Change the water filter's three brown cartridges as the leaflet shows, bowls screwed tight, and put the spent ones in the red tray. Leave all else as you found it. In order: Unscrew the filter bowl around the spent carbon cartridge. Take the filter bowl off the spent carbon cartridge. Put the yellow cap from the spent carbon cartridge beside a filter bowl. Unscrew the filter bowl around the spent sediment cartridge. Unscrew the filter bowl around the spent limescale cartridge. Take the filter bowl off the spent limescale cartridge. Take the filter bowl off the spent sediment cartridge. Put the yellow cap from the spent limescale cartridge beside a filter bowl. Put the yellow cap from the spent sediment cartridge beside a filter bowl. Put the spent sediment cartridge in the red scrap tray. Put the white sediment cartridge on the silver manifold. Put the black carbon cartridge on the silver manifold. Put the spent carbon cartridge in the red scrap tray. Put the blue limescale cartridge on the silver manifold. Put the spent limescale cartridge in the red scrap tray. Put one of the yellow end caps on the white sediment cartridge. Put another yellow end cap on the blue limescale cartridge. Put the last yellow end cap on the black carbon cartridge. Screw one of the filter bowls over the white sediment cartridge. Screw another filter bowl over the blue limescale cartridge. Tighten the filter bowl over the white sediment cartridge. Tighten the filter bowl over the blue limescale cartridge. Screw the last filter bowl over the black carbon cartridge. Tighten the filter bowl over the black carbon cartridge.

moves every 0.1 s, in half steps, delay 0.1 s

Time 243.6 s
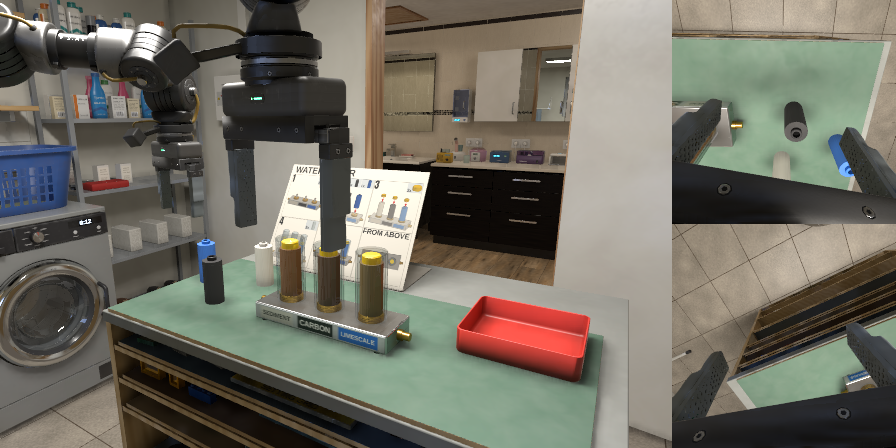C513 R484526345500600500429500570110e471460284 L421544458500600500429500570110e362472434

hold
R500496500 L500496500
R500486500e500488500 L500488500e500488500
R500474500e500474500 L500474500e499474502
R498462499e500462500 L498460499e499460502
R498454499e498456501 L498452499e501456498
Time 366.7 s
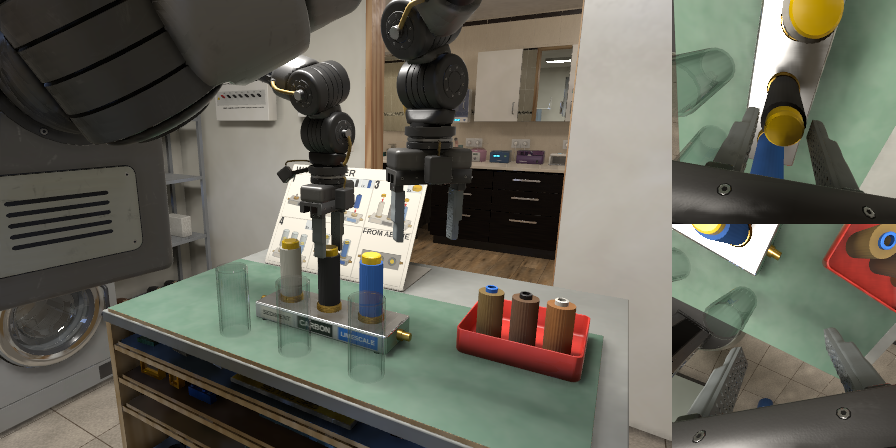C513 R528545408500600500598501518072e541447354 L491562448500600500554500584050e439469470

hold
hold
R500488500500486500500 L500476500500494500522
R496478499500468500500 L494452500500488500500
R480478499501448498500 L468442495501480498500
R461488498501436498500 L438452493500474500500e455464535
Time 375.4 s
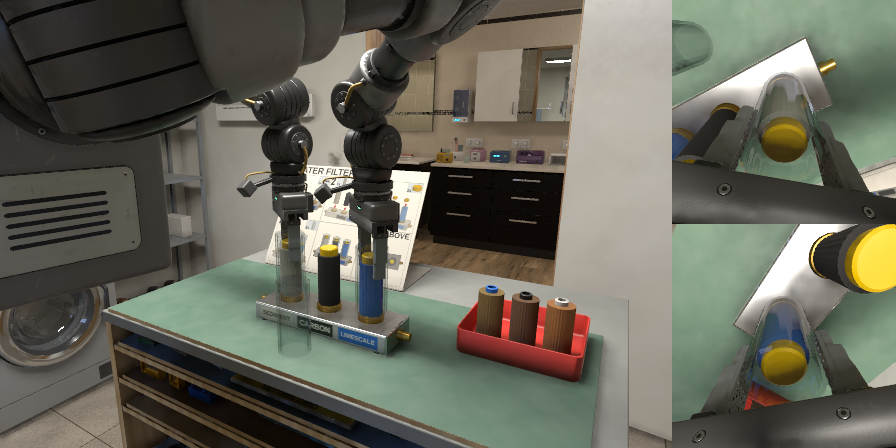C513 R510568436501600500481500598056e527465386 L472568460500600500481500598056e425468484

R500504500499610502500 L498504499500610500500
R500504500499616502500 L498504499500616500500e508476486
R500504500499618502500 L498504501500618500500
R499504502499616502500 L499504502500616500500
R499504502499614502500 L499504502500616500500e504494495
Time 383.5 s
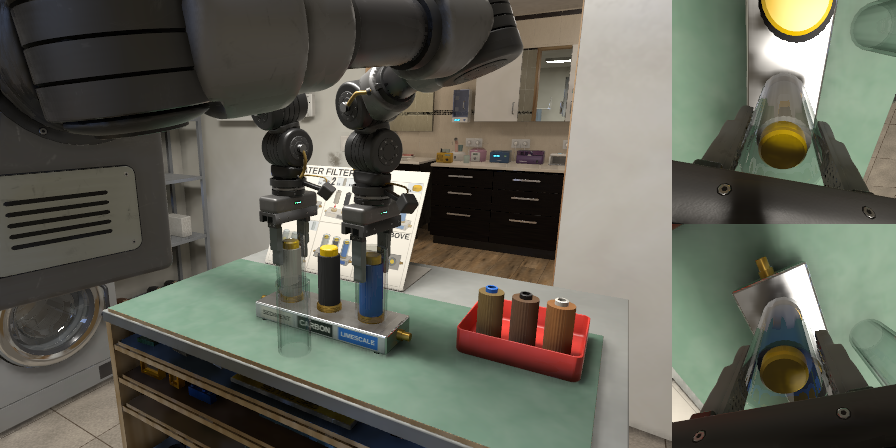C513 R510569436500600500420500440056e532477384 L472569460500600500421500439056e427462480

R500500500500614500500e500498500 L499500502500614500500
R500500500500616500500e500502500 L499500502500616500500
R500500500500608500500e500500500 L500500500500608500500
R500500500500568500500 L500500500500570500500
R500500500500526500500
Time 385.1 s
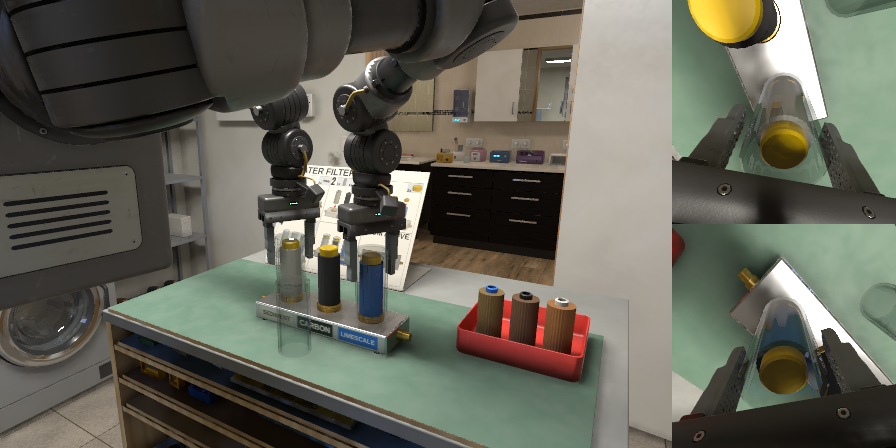C513 R510570436500600500422500437067e529469386 L472569461500600500422500438068e425467483

R500498500500386500500e483472508 L500500500500384500500
R500500500500384500500 L500500500500384500500
R500500500502386501500e493488502 L500500500500386500500
R500500500500384500500e498494499 L500500500500386500500
R500498500500386500500e500500500 L500500500500386500500
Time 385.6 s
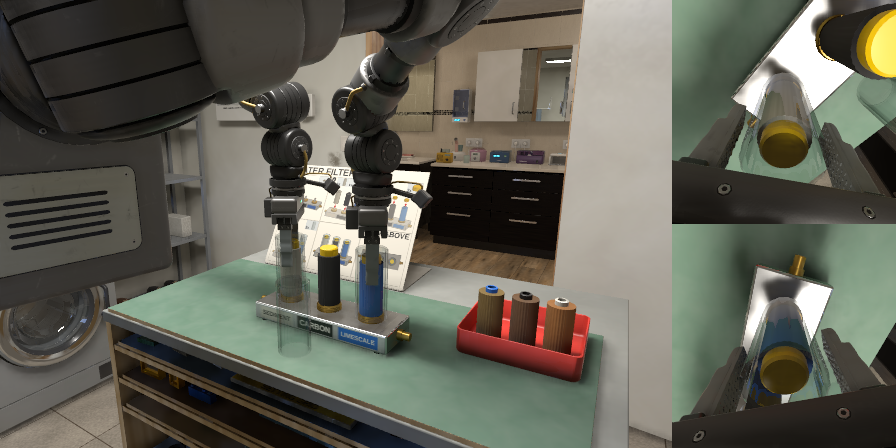C513 R510570436499600500514500401067e526465387 L472569460500600499514499401068e424473486

R500498500500384500500e502502499 L501500498500384500500
R500500500500384500500 L498500499500384500500e499510502
R500500500502386501500e500500500 L500500500502386501500e503496497
R500500500502384499500e502502499 L500500500499384502500
R501500498500384500500e505508497 L501500498500384500500e502500499
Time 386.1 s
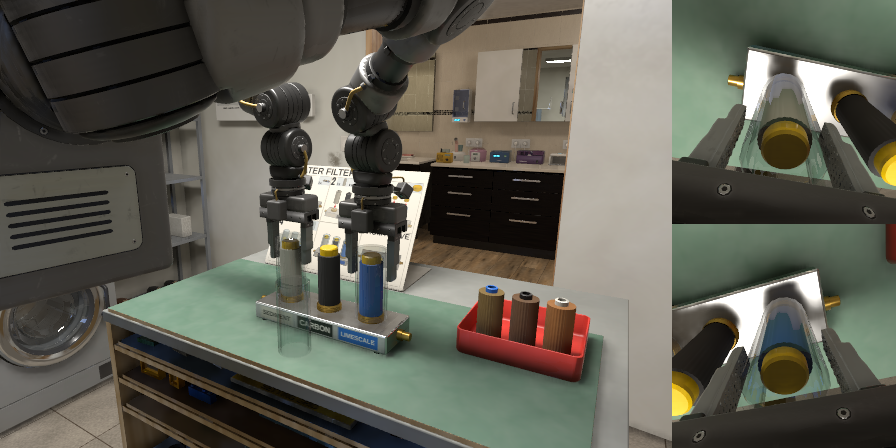C513 R510569436499600500593500463067e527465387 L472569461500600500593500463068e423476487

R500500500500386500500 L500500500500386500500e501492498
R498500499500386500500e500500500 L500500500500386500500
R498498499501384498500e500500500 L500498500500384500500e502498499
R501500498500386500500e502504499 L498500499500386500500
R500500500500384500500e502504499 L500500500500384500500e500502500
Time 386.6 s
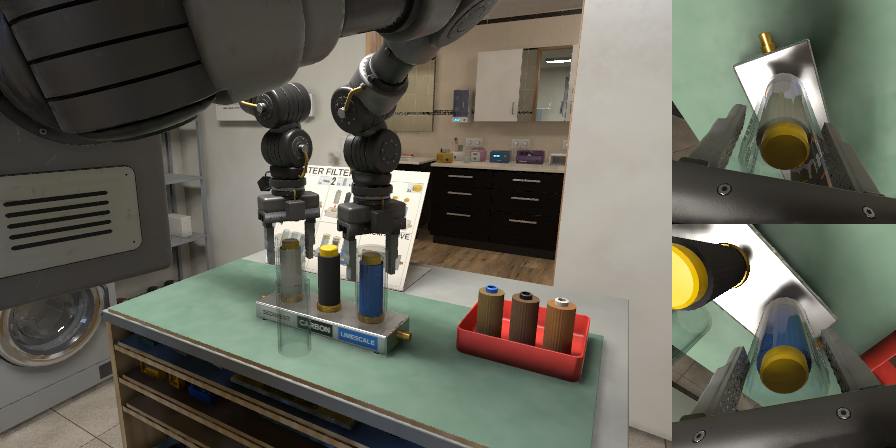C513 R510569436500600500579500561067e526465387 L472569461500600500579500561068e423475487

R502500501500386500500 L500500500500384500500e500498500
R500500500500386500500e499498502 L500498500500386500500e501498498
R500498500500386500500e500500500 L498500499500386500500
R500500500500394500479 L498500499500394500478e500500500
R500500500500432500500 L501500498498434499500
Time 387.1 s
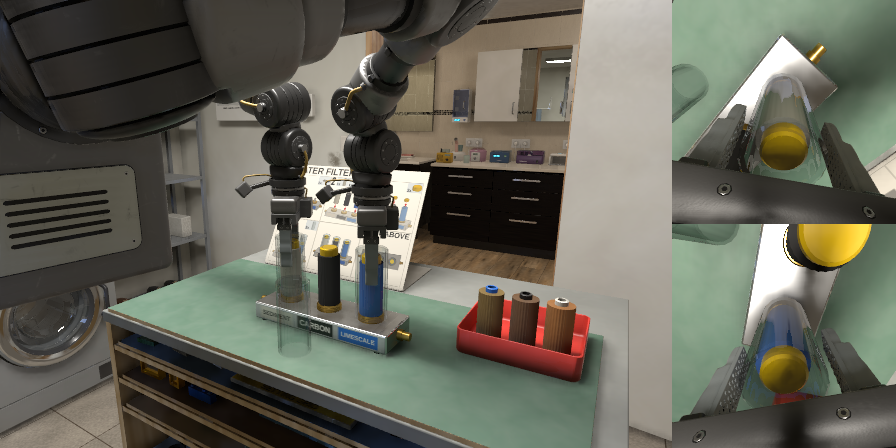C513 R510569436500600500488500599067e526464387 L472569460500600500487500599068e423476487

R498500499500482500500 L500498500500482500500e501490498
R498500499500544500500 L500500500500542500500
R500500500500590500500 L500502500500590500500e504478493
R500500500500612500500 L500502500500612500500
R500500500500616500500 L500502500500616500500
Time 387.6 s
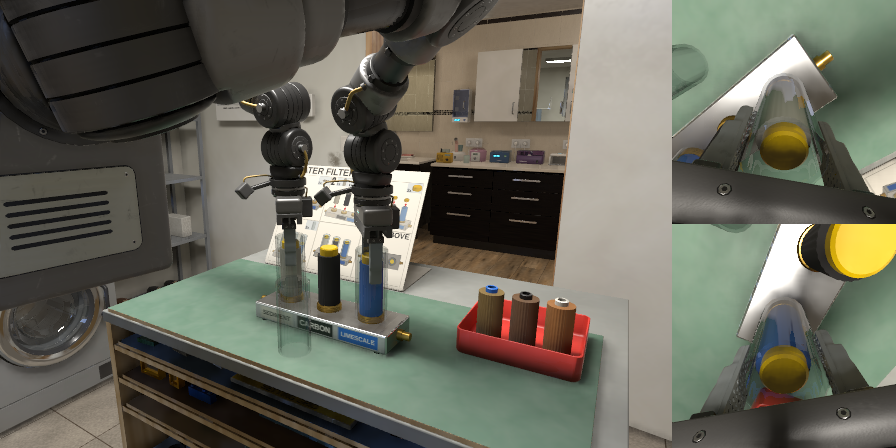C513 R510570436500600500510500600057e528467387 L472569460500600500510500600057e424472486

R500500500500616500500 L500502500500614500500e505478491
R500500500500614500500 L500502500500614500500
R500500500500614500500 L500502500500614500500
R500500500500614500500 L500502500500614500500e508478488
R500500500500614500500 L500502500500614500500
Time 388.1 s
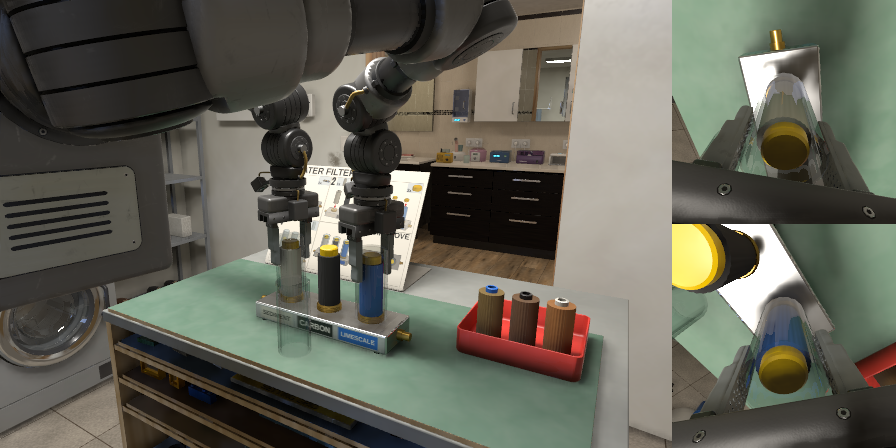C513 R510570436500600500591500542056e531474385 L472569460500600500591500542057e425466483

R500500500500616500500 L500502500500616500500
R500500500500616500500e502506499 L500502500500616500500
R500500500500614500500 L500502500500616500500e504492495
R500500500500616500500e500500500 L500502500500616500500
R500500500500616500500e501498498 L500502500500616500500e499504502
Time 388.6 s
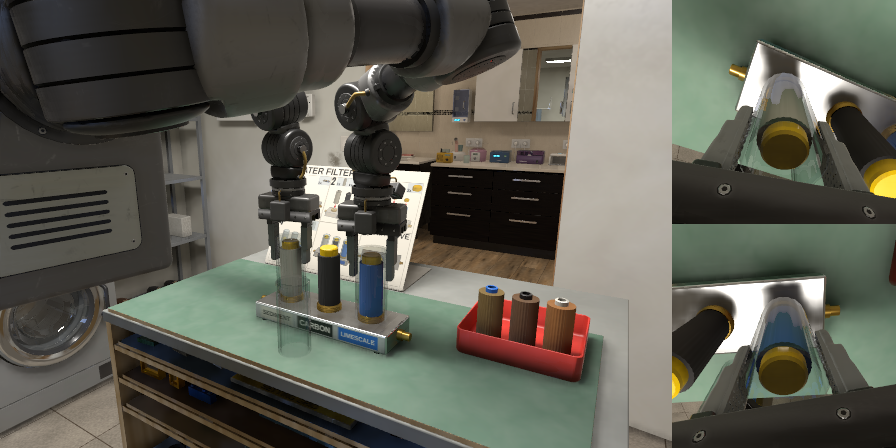C513 R510570436500600499582500442056e532477385 L472570460500600500582500442057e427462480

R500500500502614501500e501494498 L500502500500614500500
R500500500502614501500e501498498 L500502500500614500500e499504502
R500500500502616501500e503502497 L500502500500616500500
R500500500502614501500e502502499 L500502500500614500500e500500500
R500500500502614501500e502502499 L500502500500614500500e499506504
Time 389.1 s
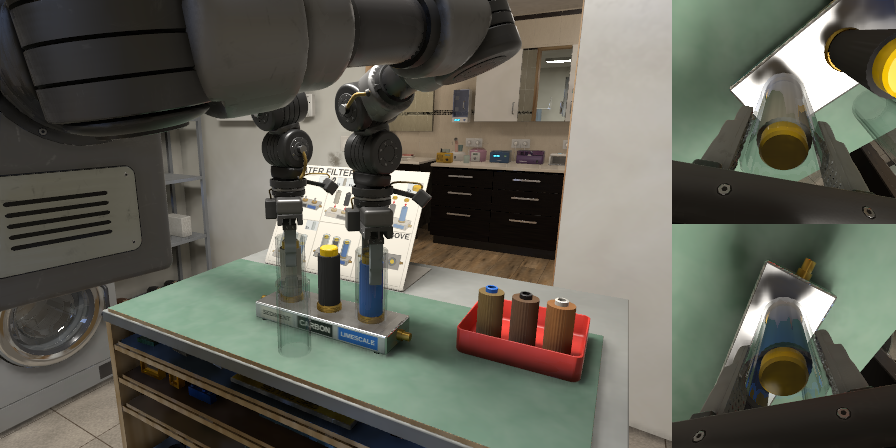C513 R510570436500600500491500400056e532477385 L472570460500600500491500400057e427462480

R500500500502614501500e501498498 L500502500500614500500e499506504
R500500500500616500500 L500502500500616500500e496506505
R500500500500616500500e500500500 L500502500500616500500
R500500500500616500500e501500498 L500502500500616500500e499502502
R500500500500614500500e498494501 L500502500500614500500
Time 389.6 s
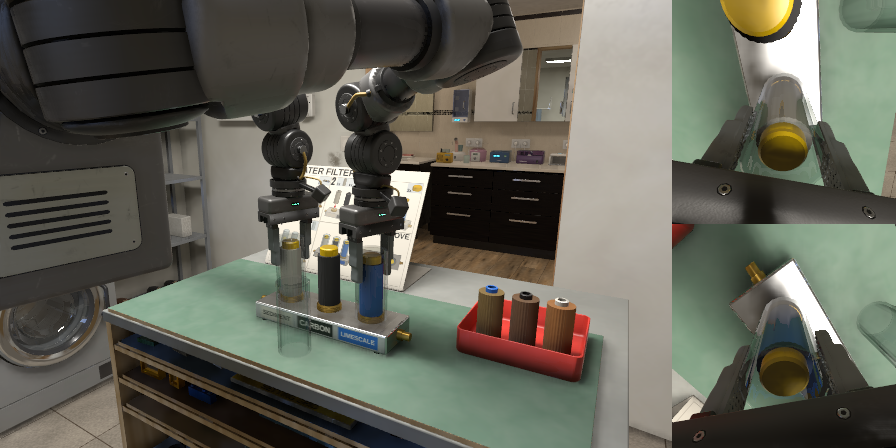C513 R510570436500600500410500457056e532477385 L472570460500600500410500457057e427463481

R500500500500614500500 L500502500500614500500
R500500500500608500500e502508499 L500502500500608500500
R500500500500568500500 L500500500500568500500
R500500500500528500500 L500500500500526500500
hold
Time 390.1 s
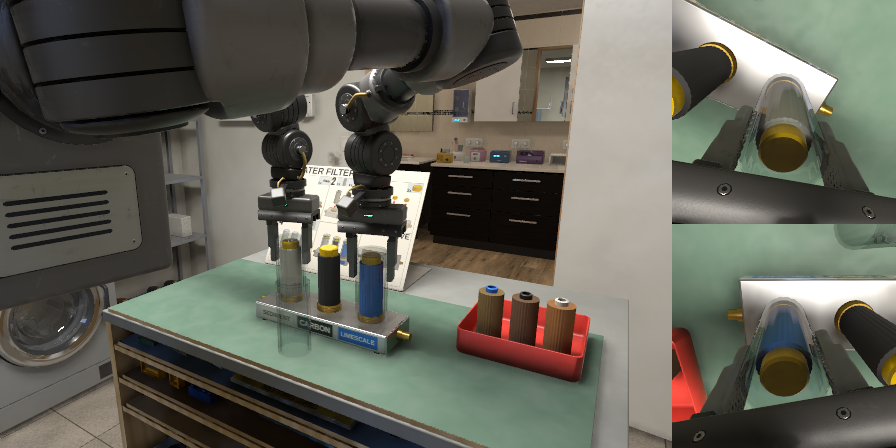C513 R510570436500600500407500537056e533478384 L472570460500600500407500537057e428460478

hold
R500500500500498500511 L500500500500500500511
R500500500500490500500 L500500500500492500500
R500500500500452500500 L500500500500452500500
R500498500500410500500 L500500500500410500500
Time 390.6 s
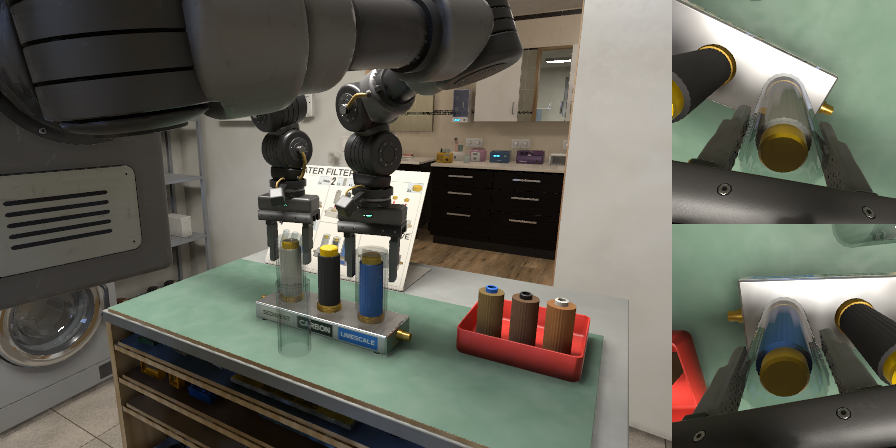C513 R510570436500600500403500525067e532478384 L472570460500600500403500525068e428461479

R499498502500388500500 L500500500500388500500
R498500499500386500500e490476506 L500500500500386500500
R498500499500384500500 L498500499500384500500
R500498500500384500500 L498500499500386500500
R500500500502384501500e488472505 L500500500500384500500
